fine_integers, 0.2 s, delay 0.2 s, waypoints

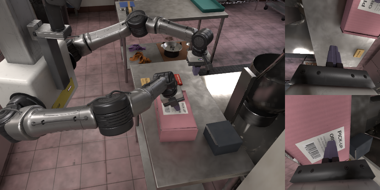R 603 57 99, 42 9 -91, 89 17 42, 0. L 678 221 188, 0 0 -100, -98 -19 0, 0. Base. Camera 530 -600 778, -10 72 -69, 99 14 0
60290,5719,9916,17991,21794,4898,0,67828,22107,18788,24201,-20007,50,0,0,0,0

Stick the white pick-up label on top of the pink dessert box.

63757,6202,10916,17896,21712,4966,0,67817,22016,18786,24234,-19975,73,3,25,-31,9
